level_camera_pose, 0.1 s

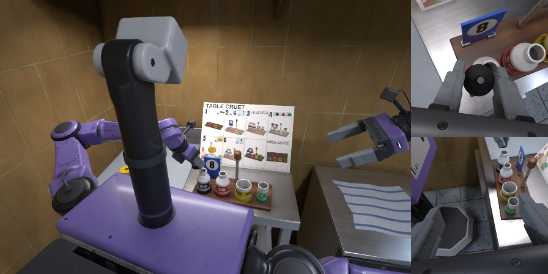R 322 308 475, -81 53 25, 24 -11 97, 94. L -50 498 701, 39 84 38, 70 0 -72, 37. Base. Camera 648, -2 48 87, 100 3 0
R580577369419553525524489597094 L487624425539584538570500428037 B500500500

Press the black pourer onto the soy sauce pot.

L490624422538584539570500429027
